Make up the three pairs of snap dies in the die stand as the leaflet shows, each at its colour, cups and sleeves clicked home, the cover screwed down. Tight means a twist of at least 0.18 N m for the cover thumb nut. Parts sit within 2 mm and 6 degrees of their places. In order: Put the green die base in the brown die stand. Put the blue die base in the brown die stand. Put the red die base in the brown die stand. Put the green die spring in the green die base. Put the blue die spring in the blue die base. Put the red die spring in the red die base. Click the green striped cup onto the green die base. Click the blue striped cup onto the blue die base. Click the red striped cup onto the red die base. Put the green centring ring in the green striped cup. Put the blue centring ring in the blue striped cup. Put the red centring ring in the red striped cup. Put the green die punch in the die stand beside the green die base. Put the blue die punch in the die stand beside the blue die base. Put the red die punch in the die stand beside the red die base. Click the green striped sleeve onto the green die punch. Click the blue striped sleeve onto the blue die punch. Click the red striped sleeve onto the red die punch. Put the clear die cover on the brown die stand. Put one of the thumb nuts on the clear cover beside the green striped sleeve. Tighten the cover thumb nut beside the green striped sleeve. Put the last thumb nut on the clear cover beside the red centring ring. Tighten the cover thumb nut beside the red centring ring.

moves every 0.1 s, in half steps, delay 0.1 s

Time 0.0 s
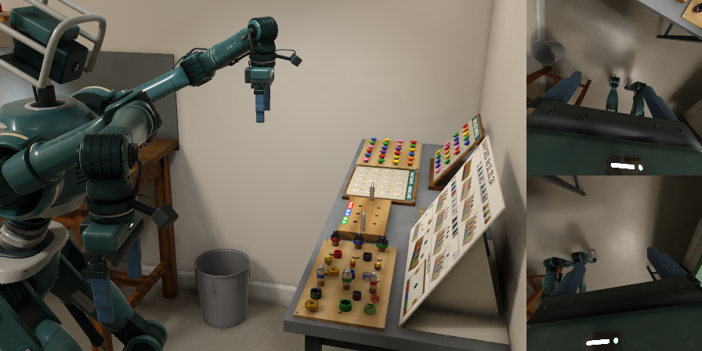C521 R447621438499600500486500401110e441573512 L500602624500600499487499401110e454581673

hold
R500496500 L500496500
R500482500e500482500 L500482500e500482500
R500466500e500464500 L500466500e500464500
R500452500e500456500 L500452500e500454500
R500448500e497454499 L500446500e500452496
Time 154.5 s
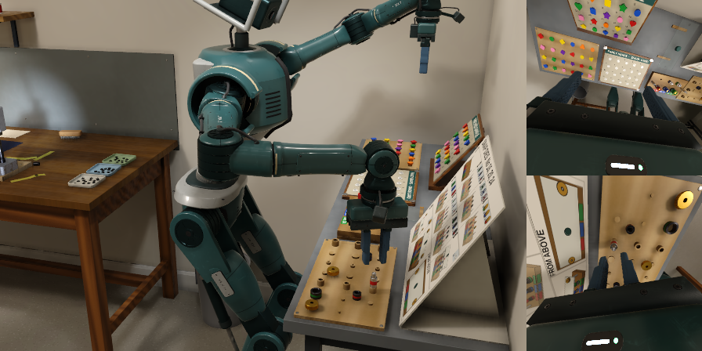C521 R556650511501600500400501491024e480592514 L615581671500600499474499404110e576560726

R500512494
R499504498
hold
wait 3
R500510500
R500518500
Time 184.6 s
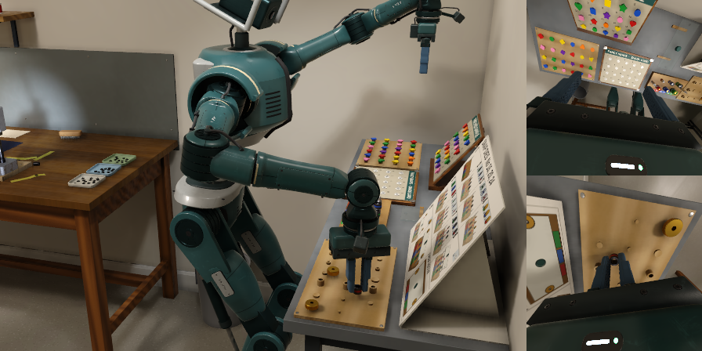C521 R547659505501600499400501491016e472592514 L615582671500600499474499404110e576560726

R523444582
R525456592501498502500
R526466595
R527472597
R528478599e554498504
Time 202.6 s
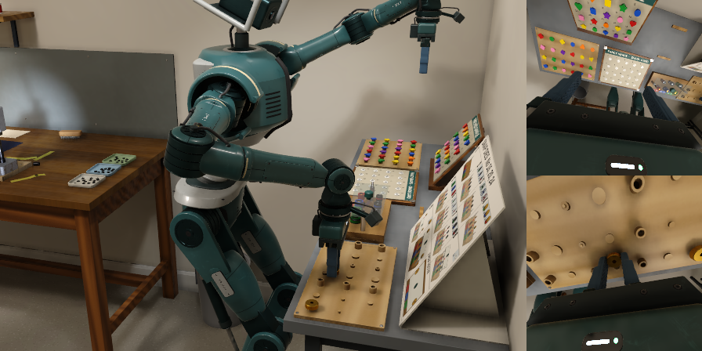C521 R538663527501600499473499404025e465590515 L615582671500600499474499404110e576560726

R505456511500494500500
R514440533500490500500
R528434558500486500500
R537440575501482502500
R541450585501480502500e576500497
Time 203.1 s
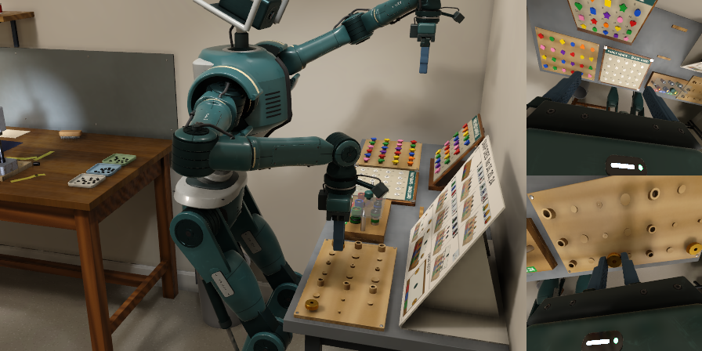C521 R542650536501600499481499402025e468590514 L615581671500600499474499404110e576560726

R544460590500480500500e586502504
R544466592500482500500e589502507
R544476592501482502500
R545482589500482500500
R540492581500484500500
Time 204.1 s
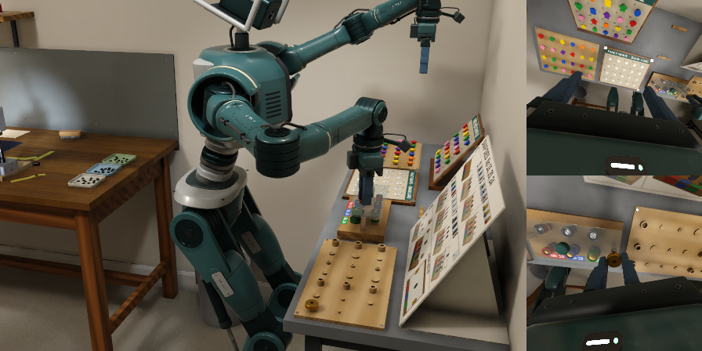C521 R561642573500600499508499400025e507593520 L615581671500600499474499404110e576560726

hold
hold
R500506500500484500500
R500514500500468500500
R500514500500464500500
R500510500500464500500
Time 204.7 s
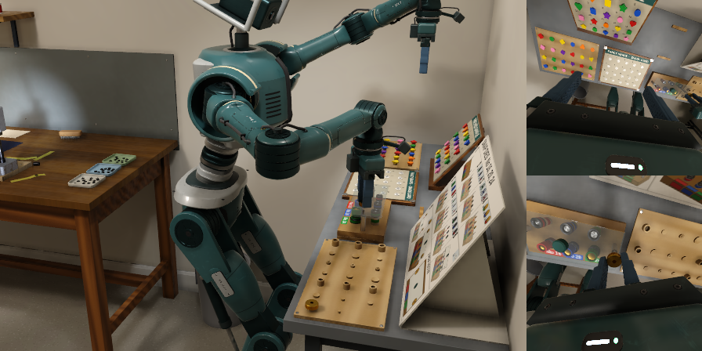C521 R561644573500600499519499402025e507594520 L615582671500600499474499404110e576560726

R500508500500464500500
R500508500500464500500
R500508500500464500500
R500508500500466500500
R500506500500480500500
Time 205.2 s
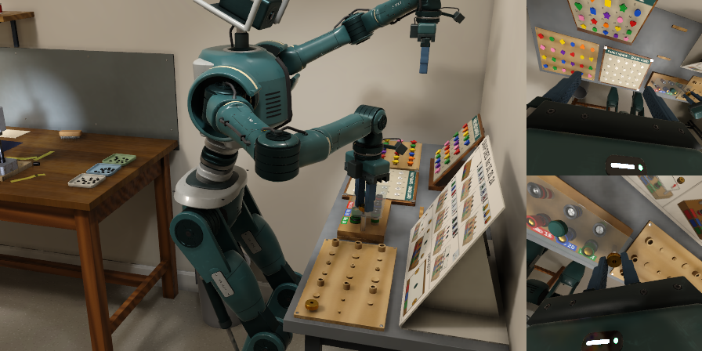C521 R561647573500600499551499414025e507595520 L615582671500600499474499404110e576560726

hold
hold
R500502500499546498500e500494500
R500502500499592498500
R500502500500610500500
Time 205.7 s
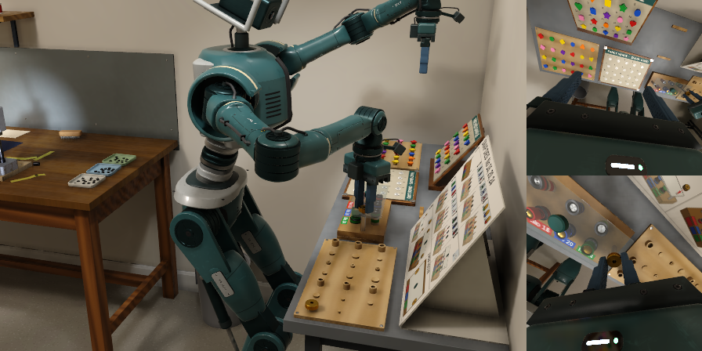C521 R561647573501600499548499412025e507595520 L615581671500600499474499404110e576560726

R500502500500612500500
R500502500500612500500
R500502500500612500500
R500502500500612500500
R500502500500610500500
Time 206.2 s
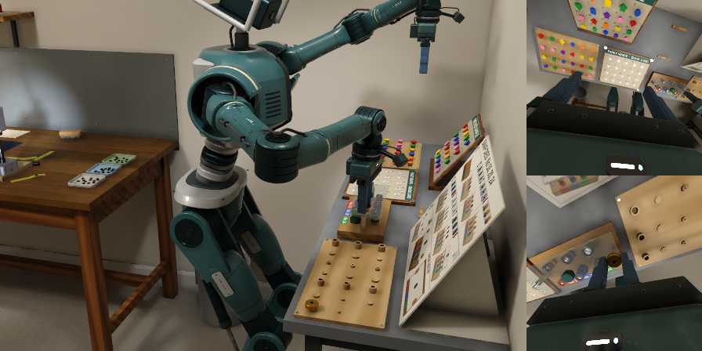C521 R561647573501600499448500415025e507596520 L615582671500600499474499404110e576560726

R500502500500610500500e500500500
R500502500500612500500
R500502500500612500500
R500502500500610500500
R500502500500612500500
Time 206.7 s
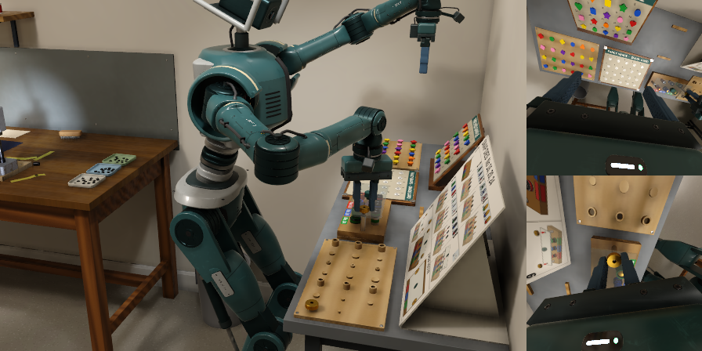C521 R561647573501600499400501502025e507597520 L615582671500600499474499404110e576560726

R500502500500612500500
R500502500500610500500e500498500
R500502500500612500500
R500502500500612500500
R500502500500612500500
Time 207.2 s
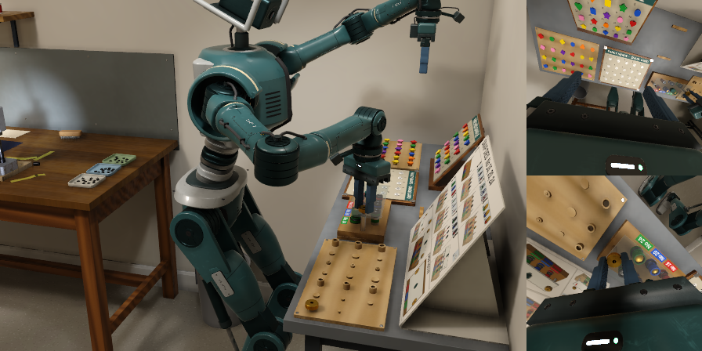C521 R561647573501600499451501587025e507597520 L615581671500600499474499404110e576560726

R500502500500612500500
R500502500500610500500
R500502500500612500500
R500502500500612500500
R500502500500610500500e503500503
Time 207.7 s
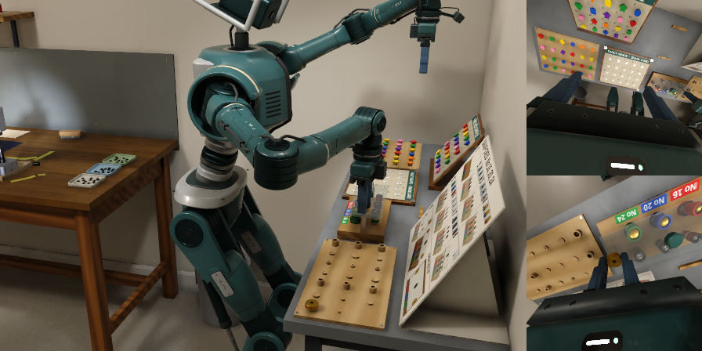C521 R561647573501600499551500586025e507599521 L615582671500600499474499404110e576560726

R500502500500612500500
R500502500500612500500
R500502500500612500500
R500502500500612500500
R500502500500604500500
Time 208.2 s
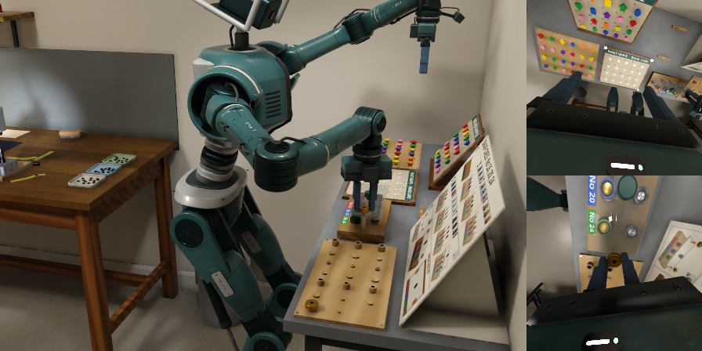C521 R561647573501600499600499498025e507600521 L615582671500600499474499404110e576560726

R500502500500564500500
R500502500500522500500
hold
hold
R500500500500452500514e502490499
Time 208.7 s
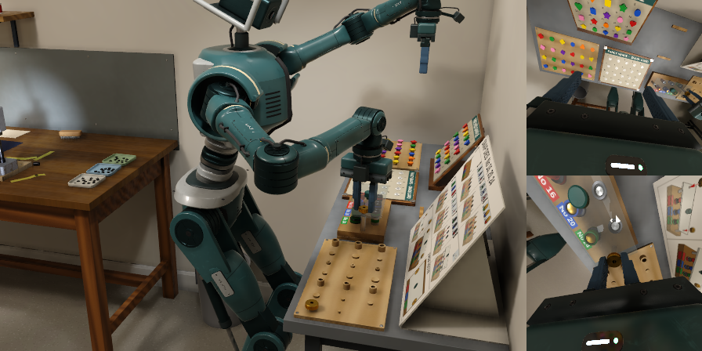C521 R561648573501600499587499451025e507601521 L615581671500600499474499404110e576560726

R500500500500406500506
R500500500500390500500
R500500500500390500500
R500500500500388500500
R500498500500388500500
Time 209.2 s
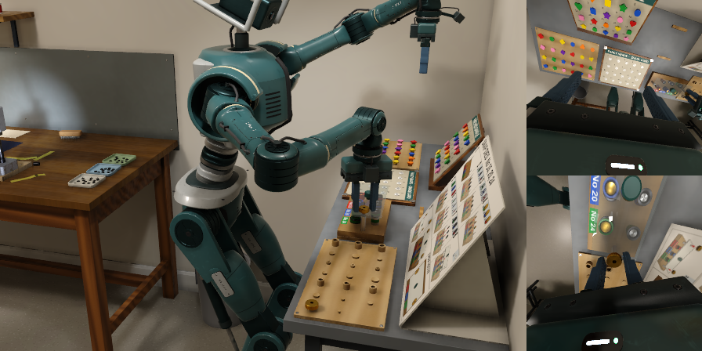C521 R561648573501600499597500524031e507600521 L615581671500600499474499404110e576560726

R500498500500388500500e503492501
R500500500500388500500
R500500500500390500500
R502500499500390500500
R500500500500388500500e499492498
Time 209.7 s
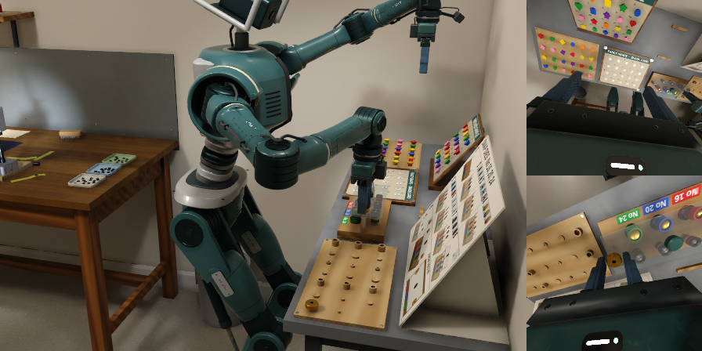C521 R561647573501600499528501596031e507599521 L615581671500600499474499404110e576560726

R500500500500388500500
R500500500500388500500
R500500500500390500500
R500500500500390500500
R500500500500388500500
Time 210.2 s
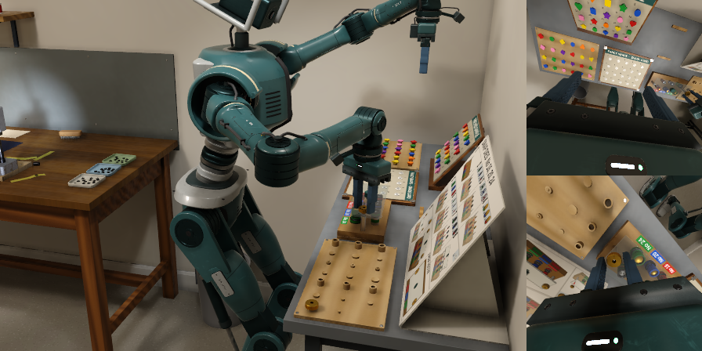C521 R561647573501600499431501572031e507598521 L615582671500600499474499404110e576560726

R500500500500388500500e499490498
R500500500500388500500
R500500500501388502500
R500500500501388502500
R502500499500390500500
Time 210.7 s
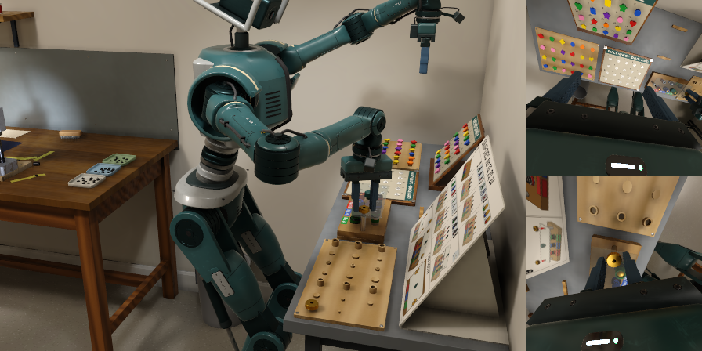C521 R561647573501600499403500476031e507596520 L615582671500600499474499404110e576560726

R500500500500388500500
R500500500500388500500
R500500500500388500500e499492498
R500500500500390500500
R500500500500390500500
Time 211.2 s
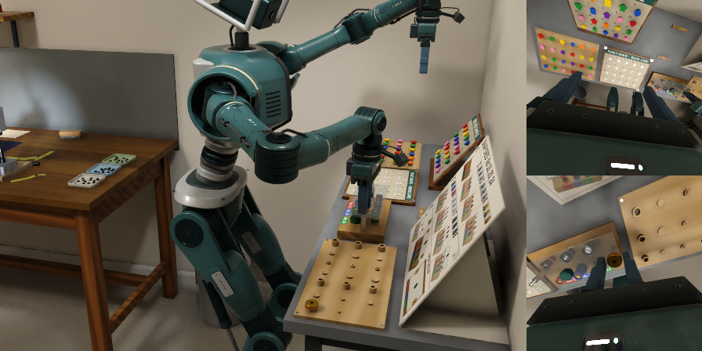C521 R561647573501600499472499404031e507596520 L615582671500600499474499404110e576560726

R500500500500388500500
R500500500500402500493
R500500500500478500500
R500500500500560500493e499494498
R500500500500598500493
